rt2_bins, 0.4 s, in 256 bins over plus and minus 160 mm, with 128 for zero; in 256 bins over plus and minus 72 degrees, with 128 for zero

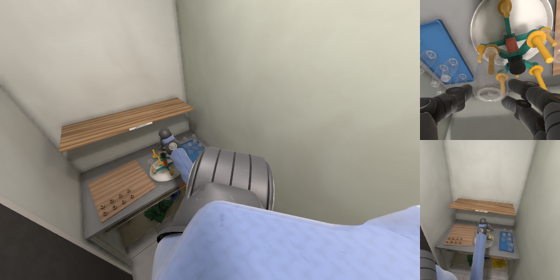R 558 -812 1055, 29 -48 -83, 86 51 0, 48, tips 0 -37 176, 15 36 178, -15 30 178. Base. Head -77 38. Camera 73 -93 1759, 18 -76 -62, -97 -23 0

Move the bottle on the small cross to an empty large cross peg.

0 128 128 140 128 128 128 202 128 129 128 128 127 127 128 127 128 128 128 128 128 128
